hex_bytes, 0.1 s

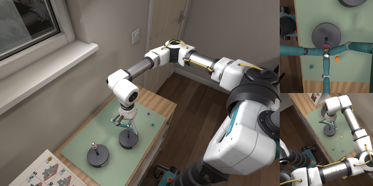R -31 750 412, 0 100 0, -51 0 86, 10, tips 0 -12 167, 10 6 167, -10 6 167. Camera 1763, 3 75 66, 100 -4 0

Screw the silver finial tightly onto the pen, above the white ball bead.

800800800803800A6FFFF8008008007F37F47F0800800800
